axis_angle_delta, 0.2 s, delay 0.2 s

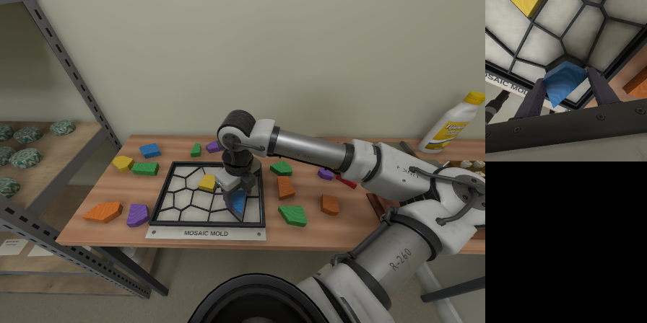R 549 84 55, 0 0 -100, 81 -58 0, 63. Base. Camera 250 15 502, 69 13 -71, 19 -98 0

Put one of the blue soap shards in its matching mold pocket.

position: 0.1 0.0 -0.3; gripper: 6.0
base: 0.0 0.0 0.0
